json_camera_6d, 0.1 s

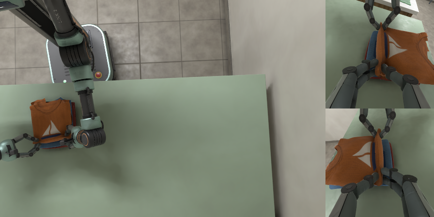R -557 150 1127, 63 -18 75, 19 98 8, 3, tips 0 -10 144, 12 10 146, -12 11 146. L -418 124 1129, -68 7 73, -18 -98 -8, 3, tips 0 9 144, 12 -10 146, -12 -11 146. Base. Camera 1215, 1 -6 -100
{"right": {"position": [-0.557, 0.150, 1.127], "rotation": [0.752, -0.090, -0.653, 0.187, 0.979, 0.080], "gripper": 0.003, "thumb": [0.000, -0.010, 0.144], "index": [0.012, 0.010, 0.146], "middle": [-0.012, 0.011, 0.146]}, "left": {"position": [-0.418, 0.124, 1.129], "rotation": [-0.708, 0.191, -0.680, -0.184, -0.979, -0.083], "gripper": 0.003, "thumb": [0.000, 0.009, 0.144], "index": [0.012, -0.010, 0.146], "middle": [-0.012, -0.011, 0.146]}, "base": [0.000, 0.000, 0.000]}

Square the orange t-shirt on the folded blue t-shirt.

{"right": {"position": [-0.558, 0.153, 1.131], "rotation": [0.752, -0.079, -0.654, 0.187, 0.978, 0.096], "gripper": 0.000, "thumb": [0.000, -0.001, 0.140], "index": [0.012, 0.003, 0.143], "middle": [-0.012, 0.004, 0.143]}, "left": {"position": [-0.418, 0.126, 1.134], "rotation": [-0.708, 0.201, -0.677, -0.184, -0.978, -0.099], "gripper": 0.000, "thumb": [0.000, 0.002, 0.141], "index": [0.012, -0.004, 0.143], "middle": [-0.012, -0.003, 0.143]}, "base": [0.000, 0.000, 0.000]}
